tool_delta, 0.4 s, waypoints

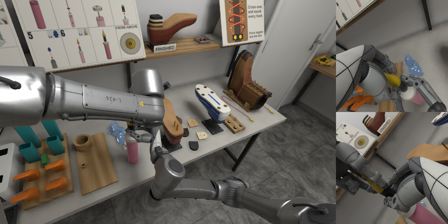R -101 494 451, -92 4 39, 40 1 92, 20, tips 15 30 134, 25 67 135, 7 66 135, -11 66 131. L -107 457 453, 1 100 0, 79 -1 -61, 35, tips 14 -25 134, 26 -76 135, 7 -76 135, -11 -44 71. Base. Camera 713, 5 67 74, 100 -7 0

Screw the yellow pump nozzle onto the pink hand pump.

R500501500500500500485t501529490i498487496m499488494r500498500 L501501500501499462491t501495500i500504500m500505500r500500500 B500500500
